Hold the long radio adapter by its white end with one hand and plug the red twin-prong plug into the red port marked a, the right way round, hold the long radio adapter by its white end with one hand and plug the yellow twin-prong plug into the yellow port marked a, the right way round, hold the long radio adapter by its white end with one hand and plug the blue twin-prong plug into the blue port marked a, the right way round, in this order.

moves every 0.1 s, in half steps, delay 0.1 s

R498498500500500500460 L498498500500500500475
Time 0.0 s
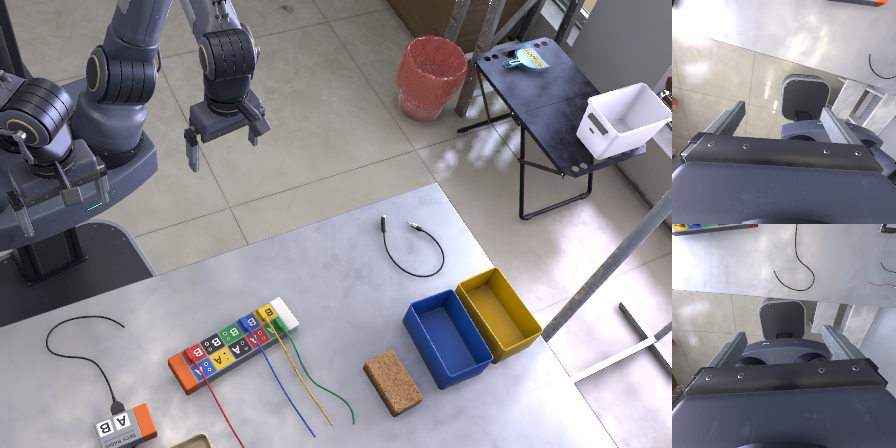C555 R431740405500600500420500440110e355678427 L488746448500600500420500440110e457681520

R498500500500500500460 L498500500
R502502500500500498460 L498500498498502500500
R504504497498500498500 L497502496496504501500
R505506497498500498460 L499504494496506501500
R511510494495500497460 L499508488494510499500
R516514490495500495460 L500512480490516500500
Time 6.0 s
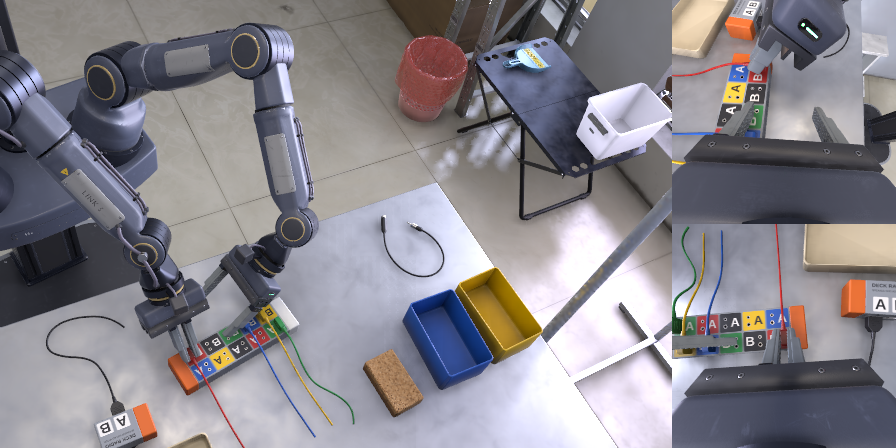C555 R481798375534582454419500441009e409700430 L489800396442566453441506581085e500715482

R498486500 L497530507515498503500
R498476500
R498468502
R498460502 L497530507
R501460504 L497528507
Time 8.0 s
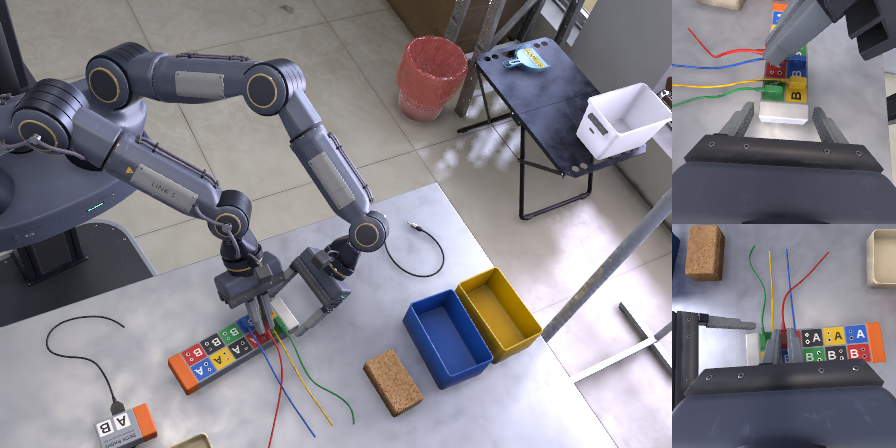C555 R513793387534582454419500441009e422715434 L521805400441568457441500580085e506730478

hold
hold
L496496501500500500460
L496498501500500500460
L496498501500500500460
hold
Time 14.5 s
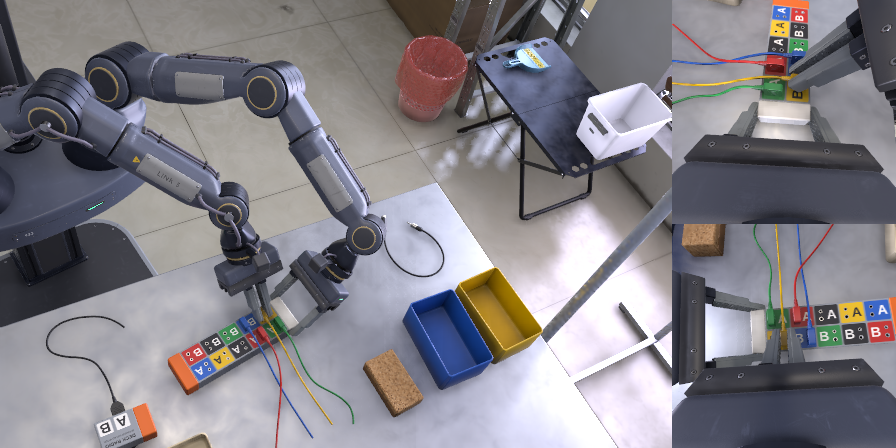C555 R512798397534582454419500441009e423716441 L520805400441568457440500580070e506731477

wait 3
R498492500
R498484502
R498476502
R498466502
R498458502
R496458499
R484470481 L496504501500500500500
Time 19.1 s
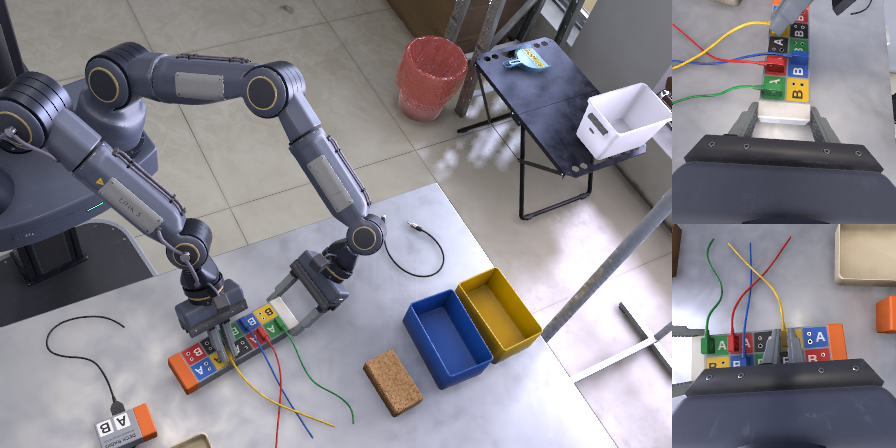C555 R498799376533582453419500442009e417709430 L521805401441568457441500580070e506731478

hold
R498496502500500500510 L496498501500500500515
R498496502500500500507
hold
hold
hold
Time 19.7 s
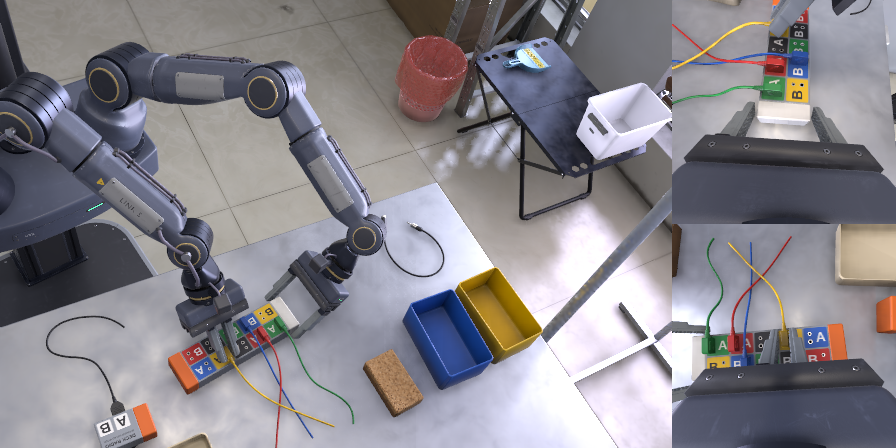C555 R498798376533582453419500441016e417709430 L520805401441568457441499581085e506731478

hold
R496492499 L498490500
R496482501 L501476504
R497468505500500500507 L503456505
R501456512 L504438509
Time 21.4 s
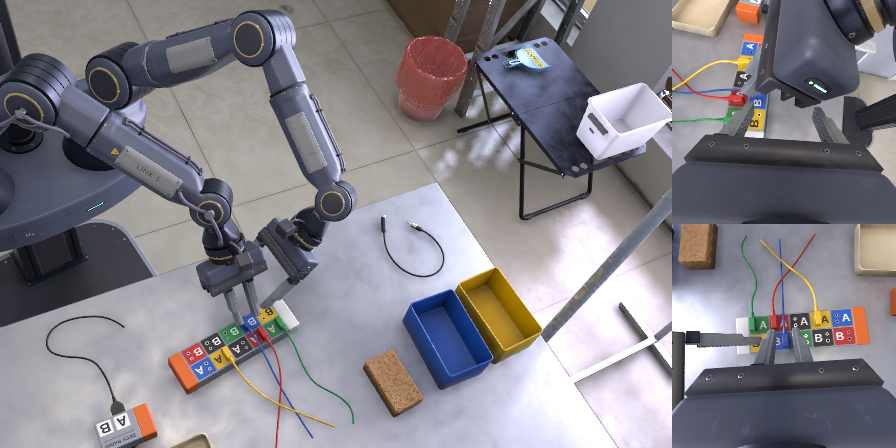C555 R505790392533582453419499442023e417708439 L504792408441568457441499580085e499712489

R498508498502498498500 L498512502
R498520498 L498526502498500498500
R498528498500498500500 L498536502
R498530500 L496534501
R496526501 L496528501
R496520501500500500477 L496522501
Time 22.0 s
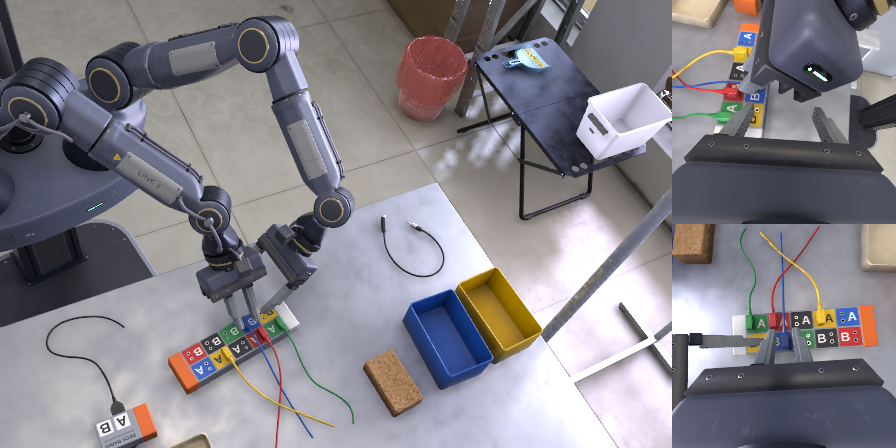C555 R505796392534582454420500440023e419710439 L504799409441568456441501580085e502715488

R498510500 L498526502
L498532502
L499532504
hold
hold
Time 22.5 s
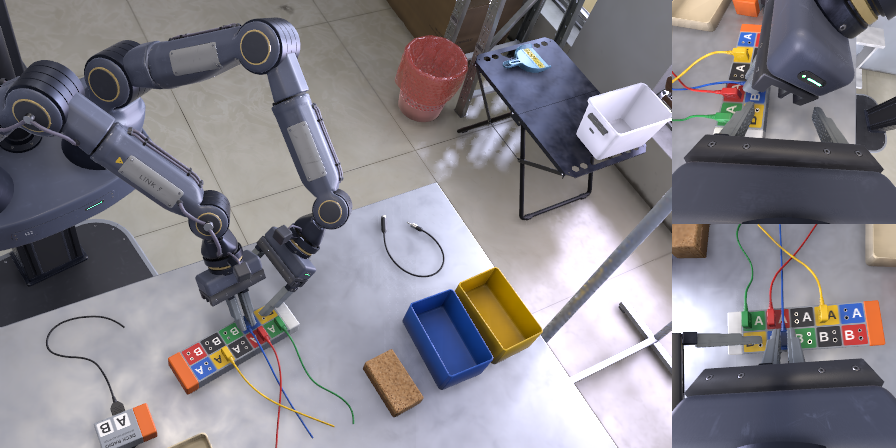C555 R505798392534582454420500440009e420711439 L504800408442566453441506581084e503717489

hold
R498492500
R498486500
R498478500
R498468502500498498500
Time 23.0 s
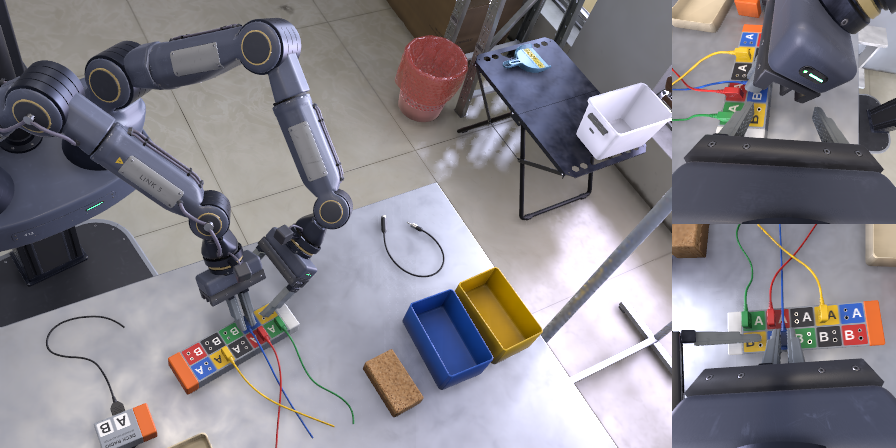C555 R505798392534582454420500440009e420711438 L505800407442566452441507580085e503717489

R498460502
R496460499 L492526510
R489470486 L493516508
R480472474 L493498508
R471480461 L495470507e485482487
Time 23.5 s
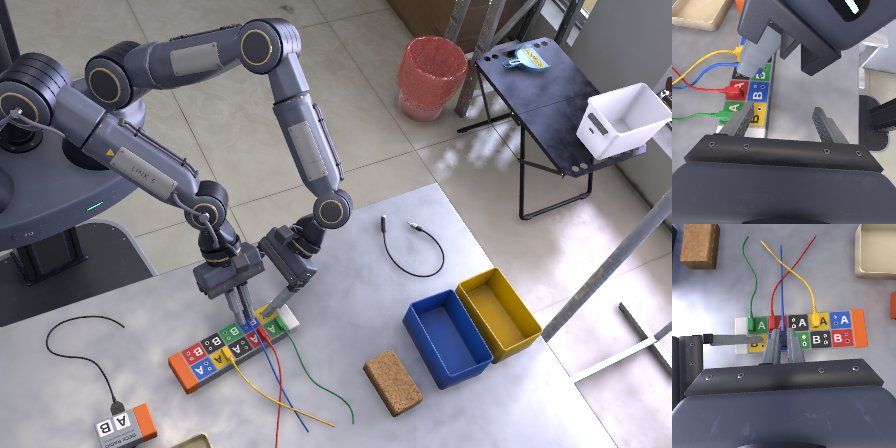C555 R503789388535582454420500440009e415706437 L505799408442567454440504580085e502716489

R464490454 L504446501e483478487
R459496451 L542448487
R463498451 L576480474
R465502450 L580514471
R465502452 L560532473
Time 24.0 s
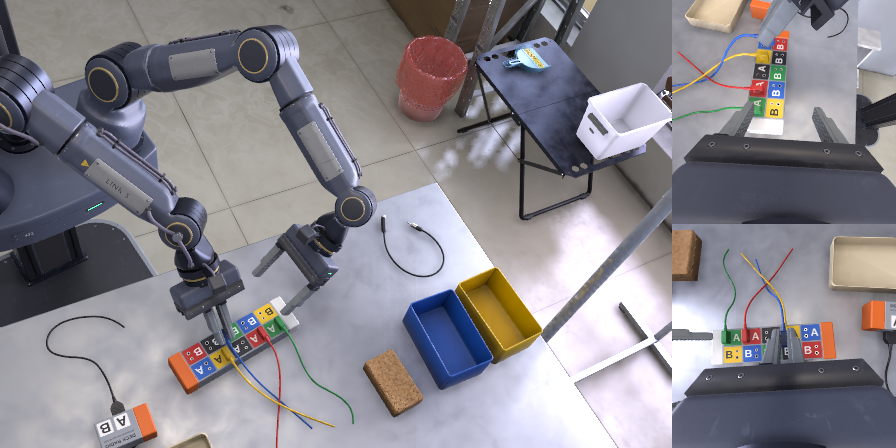C555 R494788375535582454420500440009e410702430 L519794403441568456441500581085e503721482

R470510463 L527546482
R478518474 L501552487500500500500
R487526488 L491546494
R493524497 L489534496
R498514500
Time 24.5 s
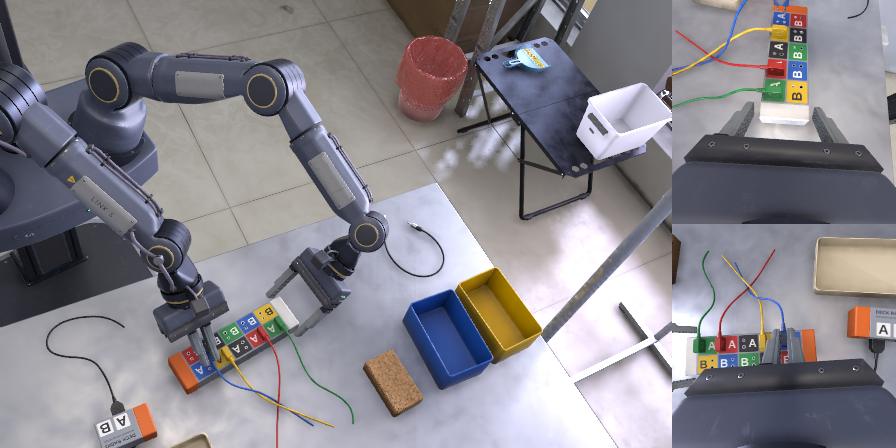C555 R490793371535582454420500440009e410702427 L521804401441568457441500581085e506730478

L496504499
L498498500
L498498500500500500460
L498498500500500500460
L496498501500500500460
L496498501
hold
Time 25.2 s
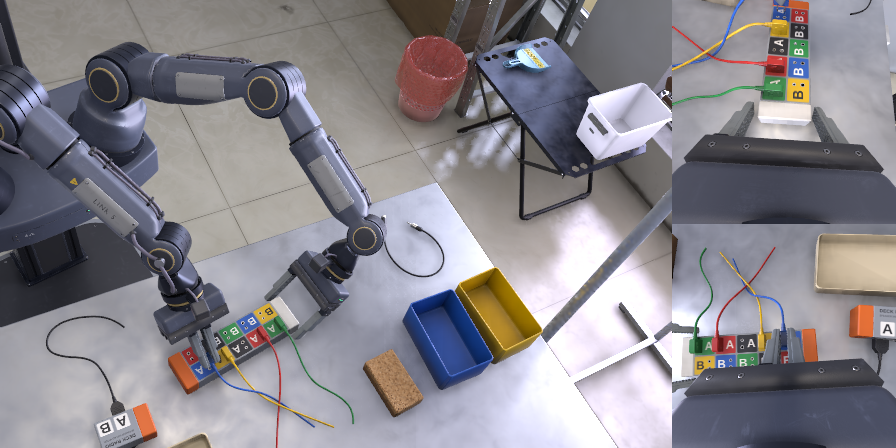C555 R490793371535582454420500440009e410703427 L520805400441568457441500581077e507731478

L498498500500500498460
L498498500500500498490
L498498500500500500490
L498498500500500500490
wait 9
R496502501500502500500
R495508503
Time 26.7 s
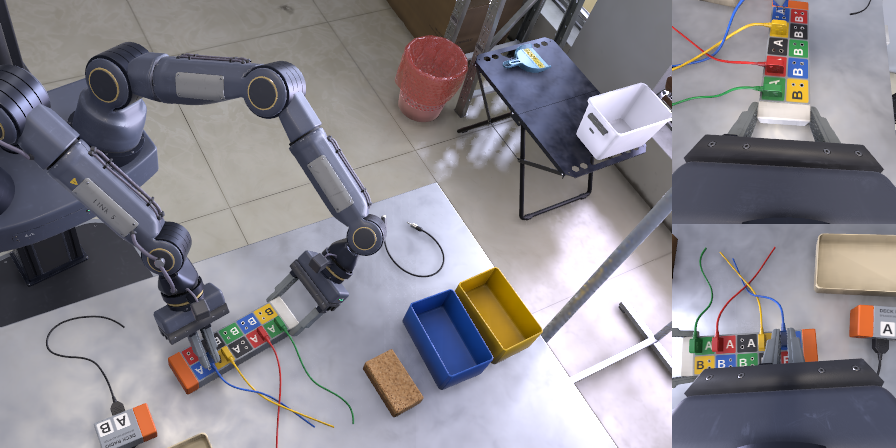C555 R490793371535582454420500440009e410703427 L520805400441568457441500581070e507731478

R496512503
R496514501
R496520501
R496524503
R496528503
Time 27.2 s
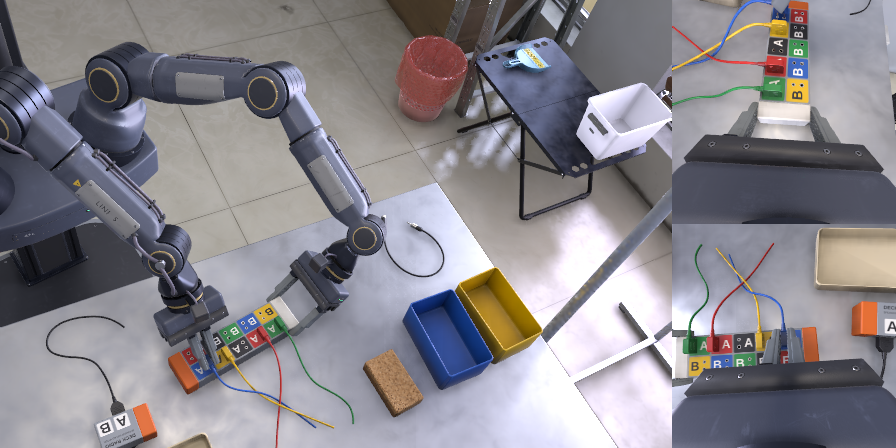C555 R490797371535581454420500440009e412704428 L520805400441568457441500581070e507731478

R496532503
R496532503
R496524503503500504500
R496516503
R496508503
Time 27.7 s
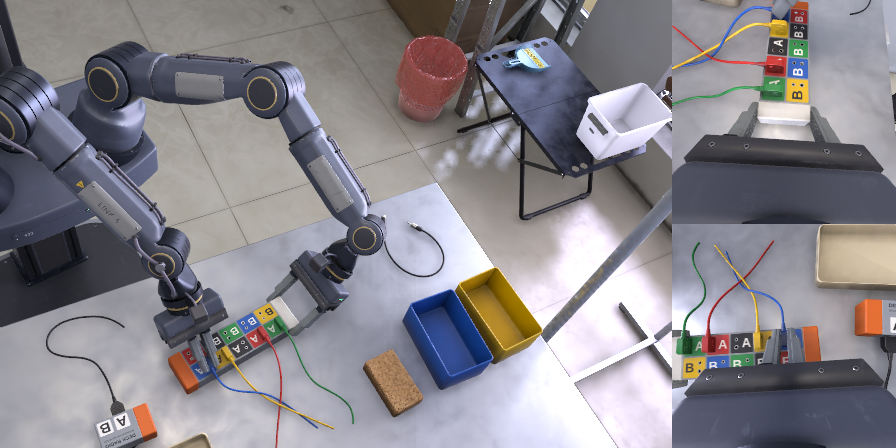C555 R490798371535581452420500441009e413705428 L520805400441568457441500581070e507731477

R496502503
R496496503
hold
hold
R496496503502500500510 L498498500500500498520
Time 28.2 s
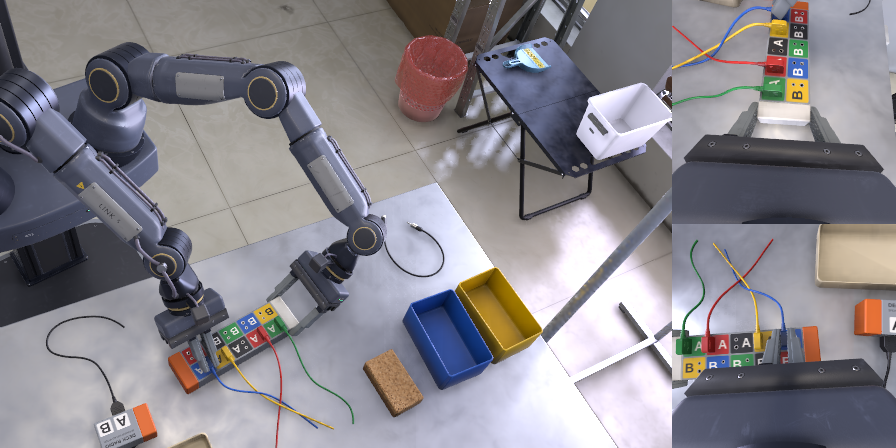C555 R490798371534582453419500441009e413705428 L520805400441568457441500581070e507731478

R496496503502500500507
hold
hold
hold
hold
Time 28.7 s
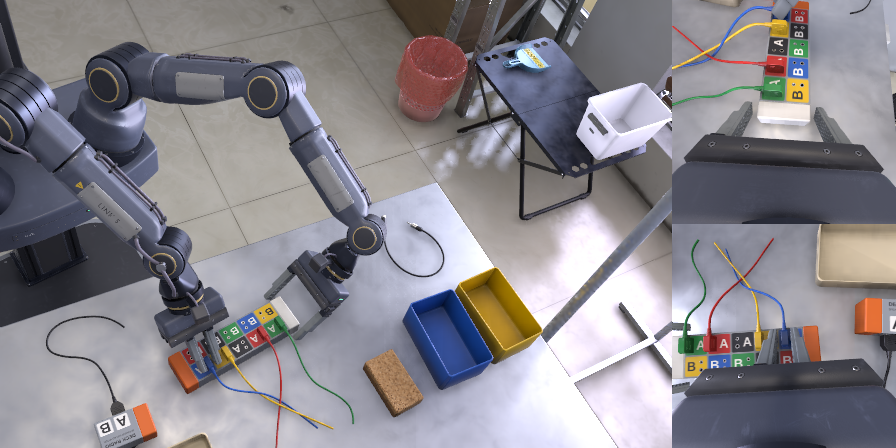C555 R490798371534582454419500441016e412705427 L521805400441568457441501581090e507731478

R498496498 L498496502
R498486500 L506488507
R496474501500500500534 L511474514
R495458503 L515456523
R489444506 L513440534
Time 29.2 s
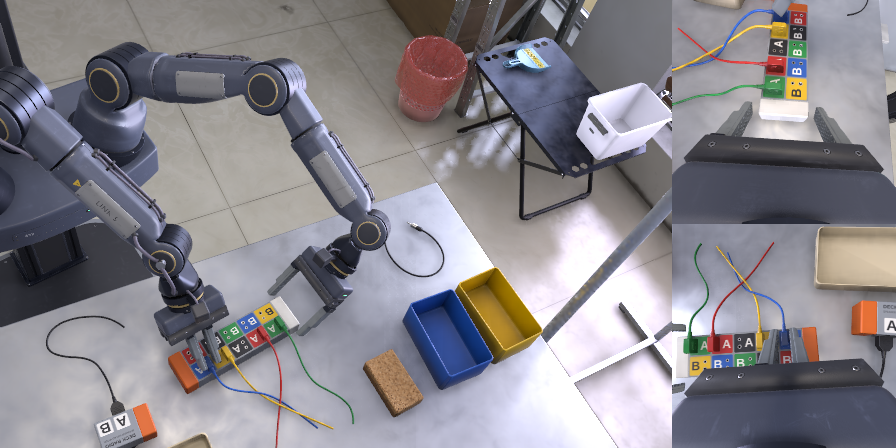C555 R490793371534582454419500441021e410702427 L523800403441568457441501581090e506729480

R475434517e460462502 L502426549
R461432527 L489420555
R455432530 L486426550
R455436530 L488440541
R462448524 L491464526
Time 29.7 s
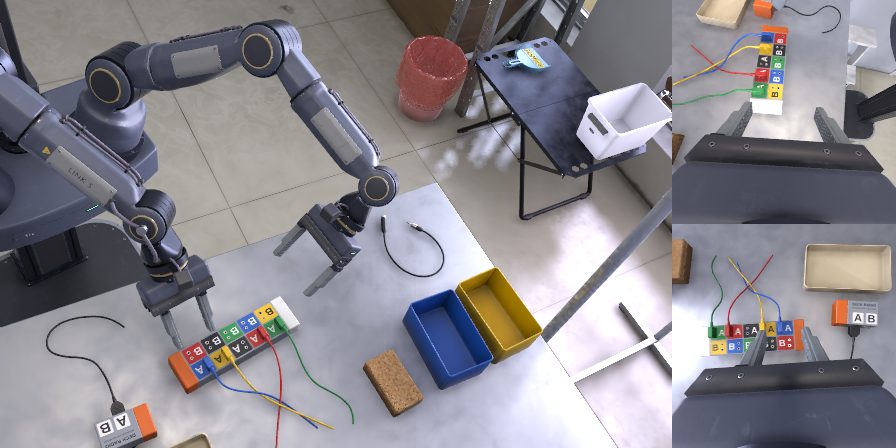C555 R481777377534582454420500441050e397691431 L522783415442568456441501581090e502715490

R471460518 L493478516
R480474510
R487486507
hold
hold
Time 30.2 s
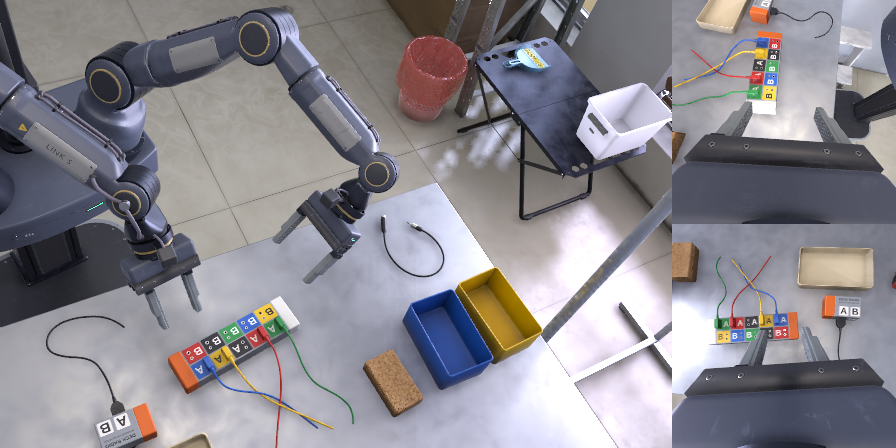C555 R477771380534582454420500441050e391687433 L522780417441568457441501581090e501713492

R498498500
hold
hold
hold
hold
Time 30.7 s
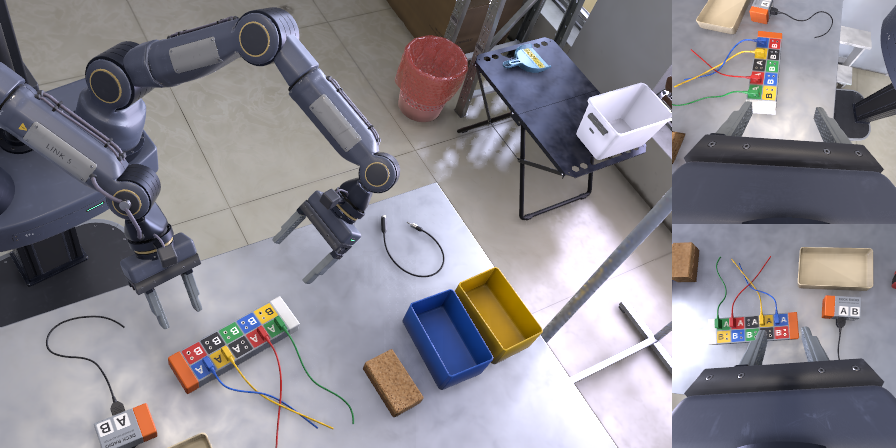C555 R477770380534582454420500441050e391687433 L522780417441568457441501581090e501713492

hold
hold
hold
hold
hold
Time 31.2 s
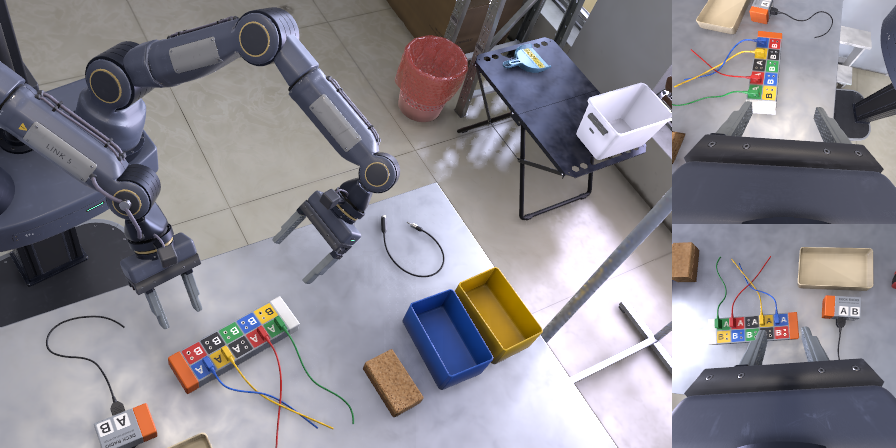C555 R477770380534582454420500441050e391687433 L522780417441568457441501581090e501713492

done
